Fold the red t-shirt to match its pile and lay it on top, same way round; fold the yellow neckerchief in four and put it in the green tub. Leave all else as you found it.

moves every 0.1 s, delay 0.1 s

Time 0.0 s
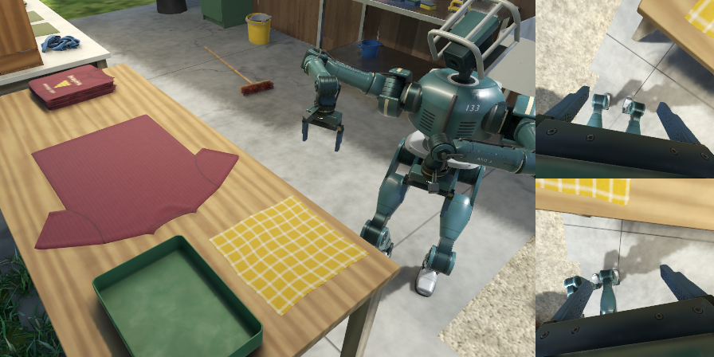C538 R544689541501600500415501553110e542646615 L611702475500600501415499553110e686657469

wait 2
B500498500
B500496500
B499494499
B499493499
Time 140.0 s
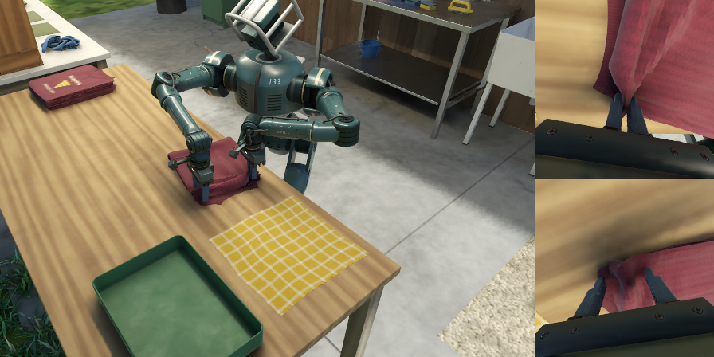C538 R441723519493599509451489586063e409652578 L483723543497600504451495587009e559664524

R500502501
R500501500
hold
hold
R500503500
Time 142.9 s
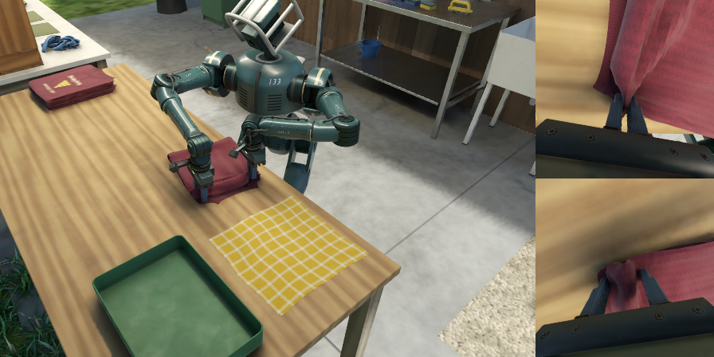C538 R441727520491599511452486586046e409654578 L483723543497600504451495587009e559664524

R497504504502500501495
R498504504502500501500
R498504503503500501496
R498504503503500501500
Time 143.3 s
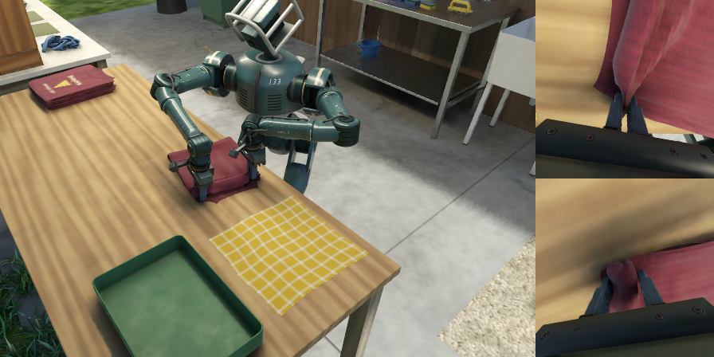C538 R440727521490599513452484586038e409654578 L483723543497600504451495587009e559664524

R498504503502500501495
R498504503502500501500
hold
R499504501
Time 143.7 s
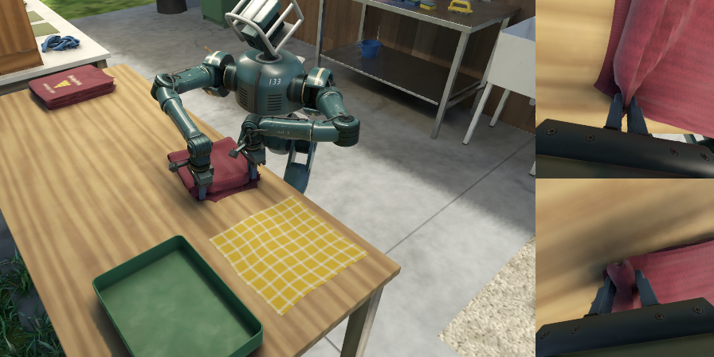C538 R440726522489598514452482586034e410654578 L483723543497600504451495587009e559664524

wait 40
R498504502501500501500
R498504503502500501496
R498504503503500502500
R498504503504500502494
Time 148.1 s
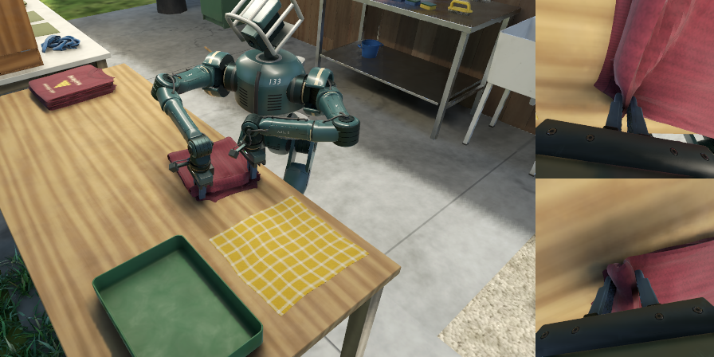C538 R440726522488598516452481586030e410654577 L483723543497600504451495587009e559664524

R498503503504500502500
R498503503504500502496
R498504504504500502500
R498504503505500502494
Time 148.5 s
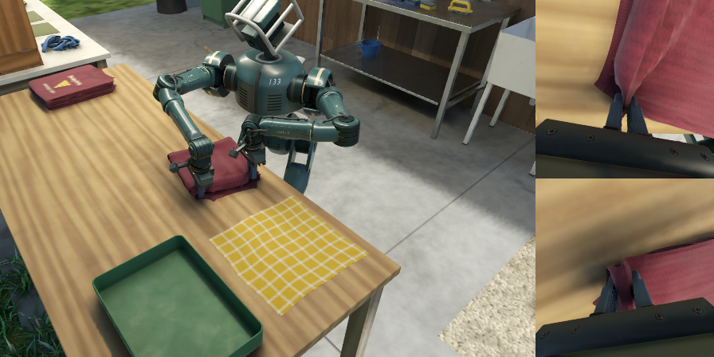C538 R439726523486597520453475585023e412654576 L483723543497600504451495587009e559664524

R497503504505501503500
R498503503504501502495
R498504502502500501500
R498504501501500501492
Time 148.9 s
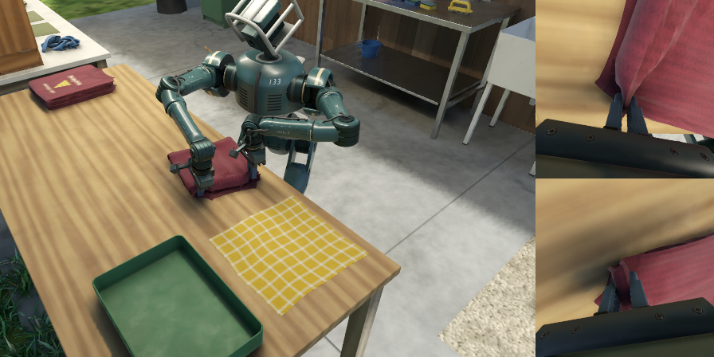C538 R439726524483595526454470583016e414655575 L483723543497600504451495587009e559664524

R498504501501500501492
R499504500500500500494
R499504500500500500494
R498504500500500500495
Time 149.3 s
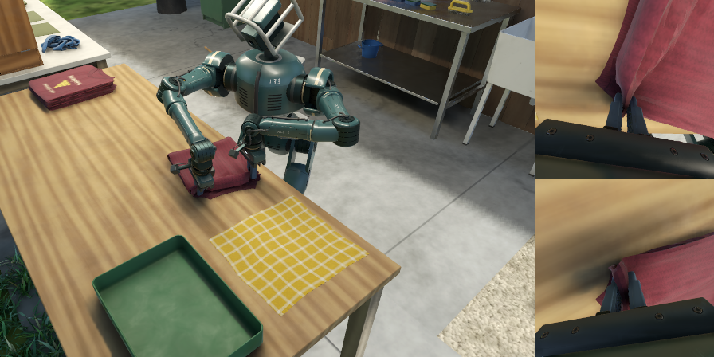C538 R439726524483595526454469583011e415655575 L483723543497600504451495587009e559664524

hold
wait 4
R499502501499500499500 L500499500
R499500501497500498500 L499497500
R498496500495500498500 L499494500
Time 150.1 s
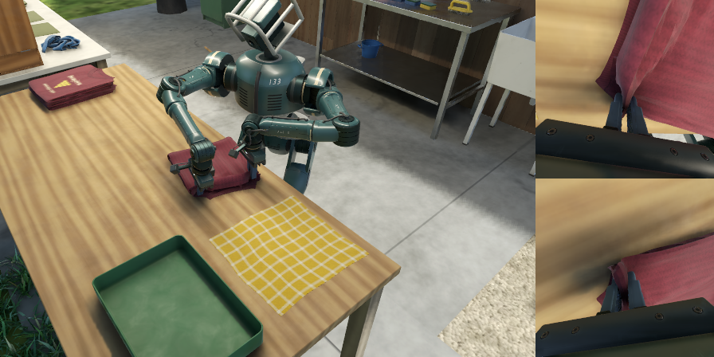C538 R439726524483595525454470583011e413655576 L483723543497600504451495587009e559664524

R499492500494500497500 L499492501
R499488500493500496500 L499490502500499499500
R499486501492499495500 L499489503
R499485501492499495500 L499487502499500499500
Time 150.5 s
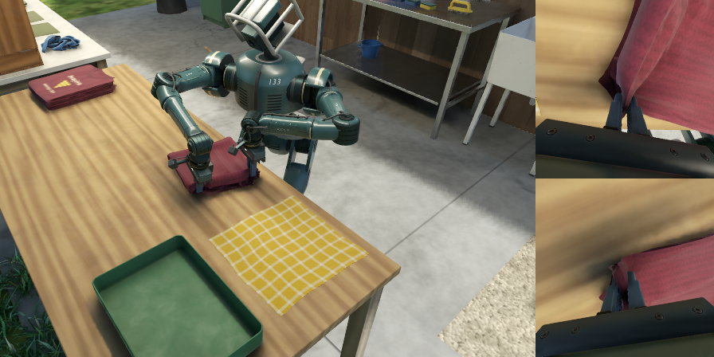C538 R438722524488598516452480586010e407651580 L483719543498600504451496587009e558662524

R500484501493500495500 L498487503499500499500
R500484501494500495500 L498487503499500499500
R499485500495500495500 L498486502499500499500
R499486501495500496500 L498487503499500499500
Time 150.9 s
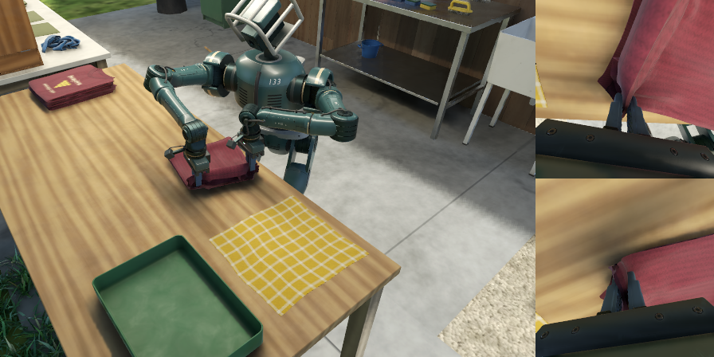C538 R438716525495600506451492587010e401647585 L482714544499600502451498587009e556658524

R500488501495500496500 L498489503499500499500
R500491500496500497500 L498491502
R500494500498500498500 L499493501
R500497500
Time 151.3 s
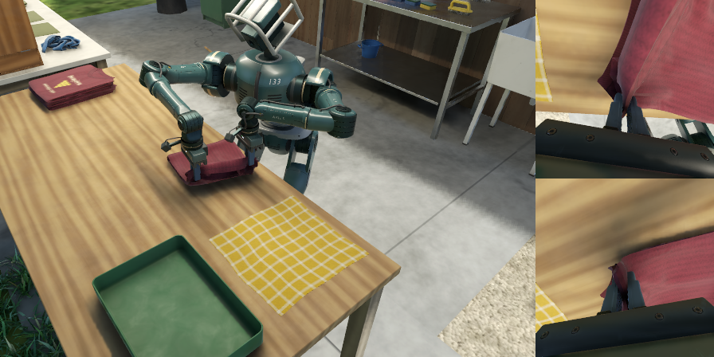C538 R438711525499600500451499587010e398646588 L481709546500600501451499587009e554656524

L500499500499499500500
hold
hold
hold
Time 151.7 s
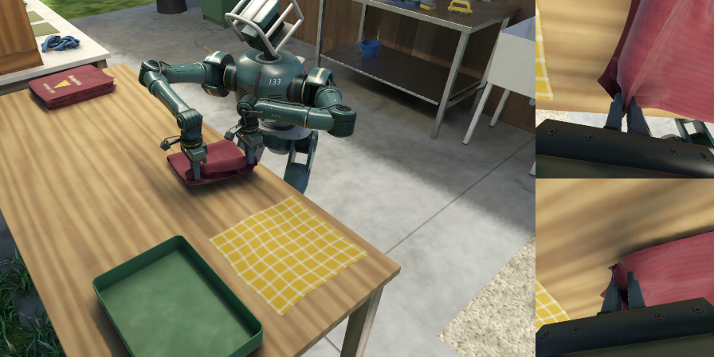C538 R438710525500600500451500587010e398646588 L481709546500600500450499587009e554656524

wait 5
R500499500
R500496500e500494501 L500496500e499494500
R500490500e500488501 L500490500e499488500
R500483500e500482501 L500484500e499482500
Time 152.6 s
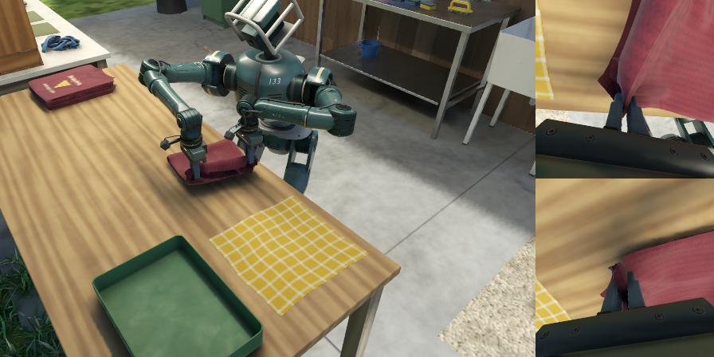C538 R438709525500600500451500587010e398643588 L481707546500600500450500587009e554654524

R500478499e500479501 L500479500e500479500
R500474499e500477501 L500474500e500476501
R500474500e500477501 L500474500e500476500
R500475500e499477501 L500475500e499477500
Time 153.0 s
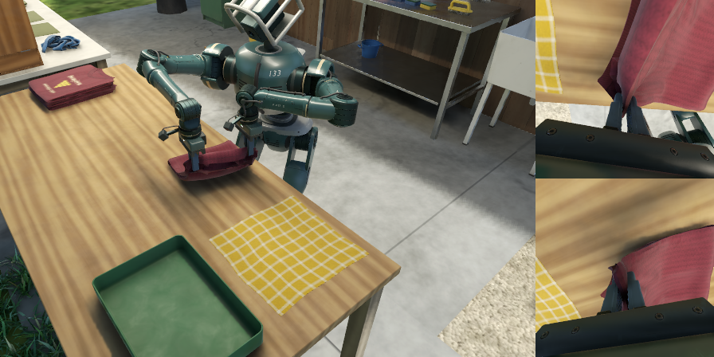C538 R438698525500600500451500587010e398634589 L481696546500600500450500587009e554644525

R500478500e499478501 L500478500e499478500
R500479500e499478501 L500478500e500478500
R500479500e499478501 L500479500e500478500
R500478500e499478500 L500479500e500478500
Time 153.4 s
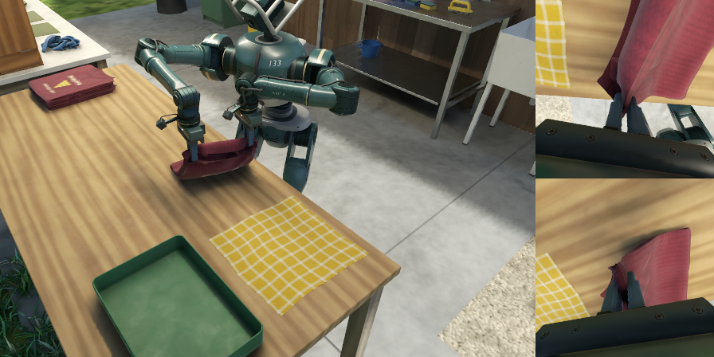C538 R438689525500600500451500587010e398624589 L481687546500600500450500587009e554635525

R500477500e499477501 L500477500e500477500
R500478500e499477501 L501478500e500478500
R500476500e500477501 L501476500e500477500
R500478500e500478501 L500478500e499478500
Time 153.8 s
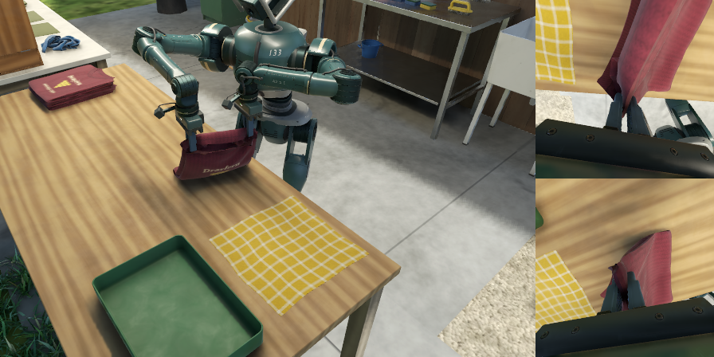C538 R438679525500600500451500587010e398615589 L481678546500600500450500587009e554625525

R500480500e500480500 L500480500e499479500
R500481500e499480500 L500481500e499480500
R500480499e499479500 L500480500e500479500
R500483500e499480500 L500483500e499480500
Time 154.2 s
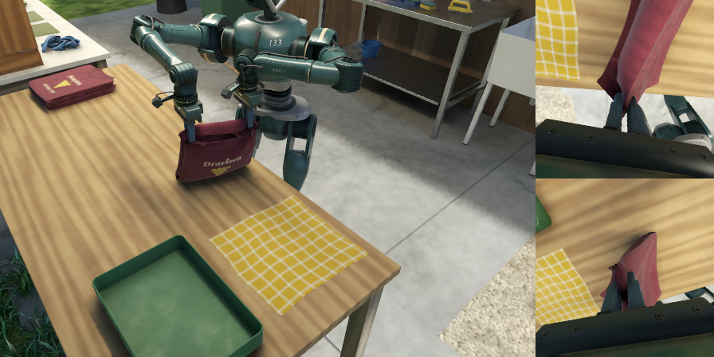C538 R438671525500600500451500587010e398606589 L481669545500600500450499587009e554616525

R500490500e499486500 L500490500e499486501
R500496500 L500496500
hold
hold
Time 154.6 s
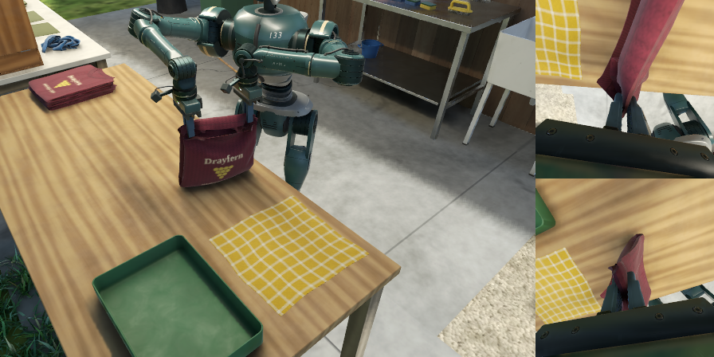C538 R438668525500600500451500587010e398603588 L481667546500600500450499587009e554613525

hold
hold
hold
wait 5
R500496500 L500496500
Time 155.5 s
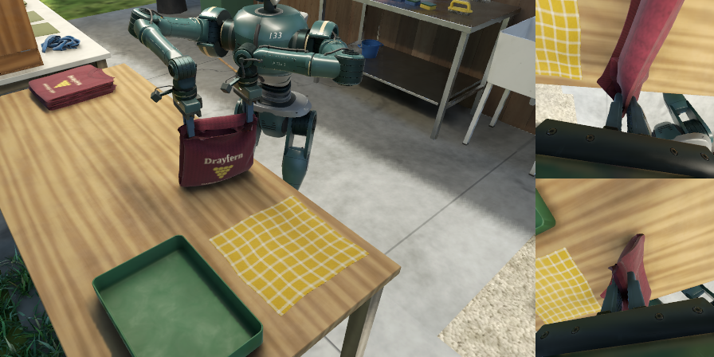C538 R438668525500600500451500587010e398603588 L481666546500600500450500587009e554613525

R500491500 L500493500
R500486500 L500488500
R500483500 L500485501500501499500
R500481500499501499500 L500483500
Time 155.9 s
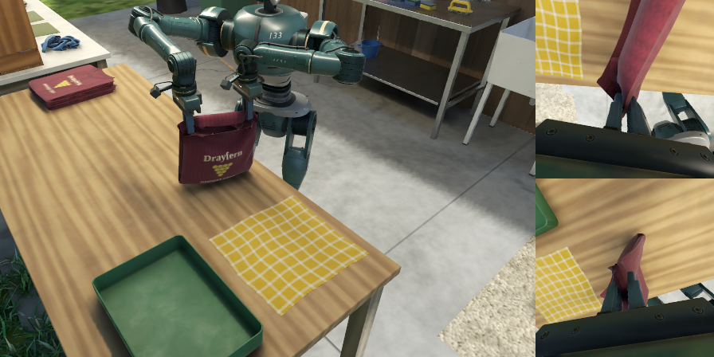C538 R438663525500600500451500587010e398601589 L481662546500600500451500587009e554611525

R500480500 L500483500
R500482501499503499500 L501484499499502499500
R500486501499504499500 L501486498498504499500
R498489502498507499500 L501488496497507499500
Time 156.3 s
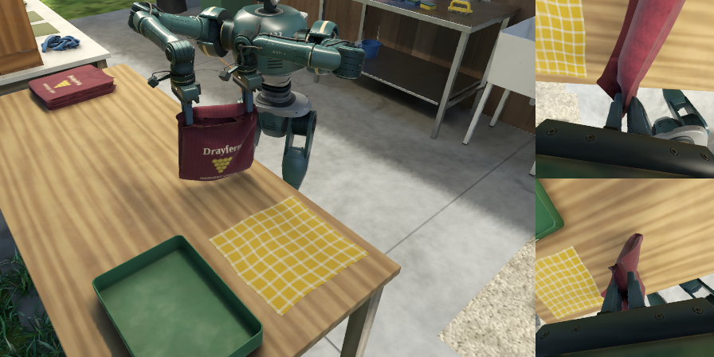C538 R438656525501600499454502589010e398598591 L482655545501600499454501589009e554608526

R497490504497509499500 L502490493497508499500
R497491505496509499500 L502491491497509498500
R498492506496509498500 L503492490497509498500
R497491506497509498500 L503492490497510498500
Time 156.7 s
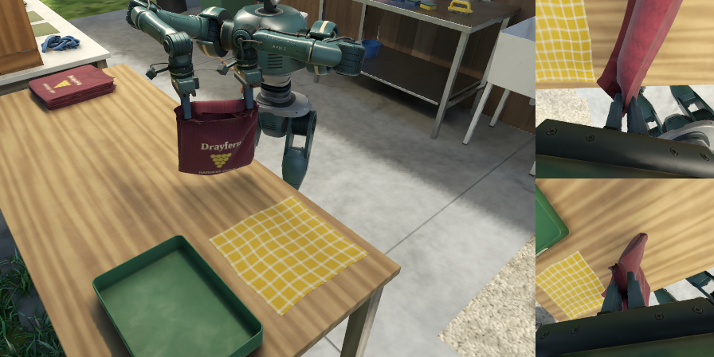C538 R437652527502600493465507594010e395596595 L482652542503600495465506594009e554606526

R497491506497509498500 L503491490496509499500
R498491505497509499500 L502490490496509499500
R499490504496510499500 L501490491496509499500
R499490504496510499500e497490510 L501490491497510499500
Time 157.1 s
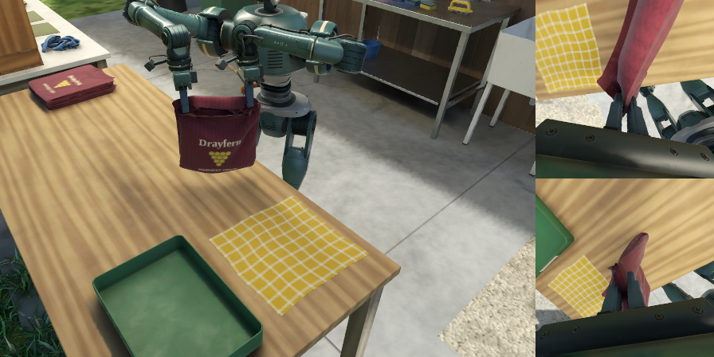C538 R436648529503599489478512597010e393593599 L483648537503599489478511597009e554604527

R499490505497509499500 L501491491497510499500
R499491505497509499500 L501491491496509499500
R499492505497509499500 L501492491496509499500
R499493505496509500500 L500492491497509500500
